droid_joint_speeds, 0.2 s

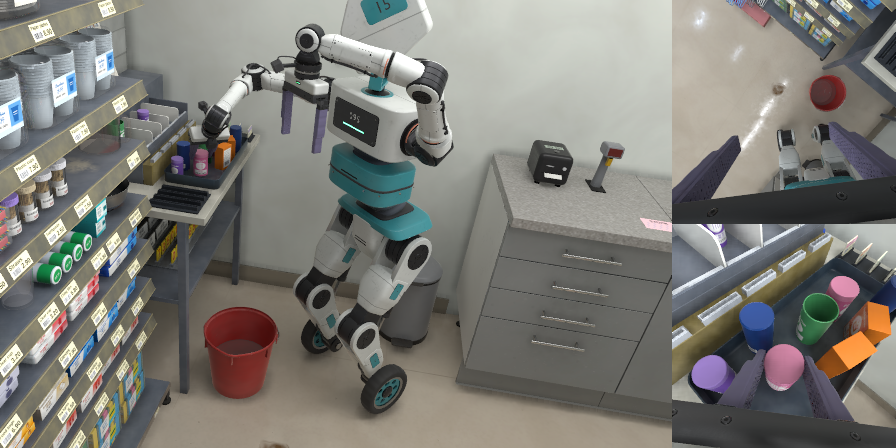R joints 86 69 -98 107 -121 108 -43, 395 -513 79, -10 -62 -78, -99 16 0, 52. L joints 143 20 -114 80 -42 98 -128, 428 107 381, 0 0 -100, 0 -100 0, 128. Torso joints 327. Base. Camera 1307 1252 952, -59 -64 -49, -78 62 12

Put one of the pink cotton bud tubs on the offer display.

[0.19, 0.06, 0.13, 0.10, 0.10, 0.24, -0.14, 0.62, 0.00, 0.01, 0.00, 0.01, 0.00, 0.00, 0.00, 0.00, 0.000, 0.000, 0.000, 0.00]
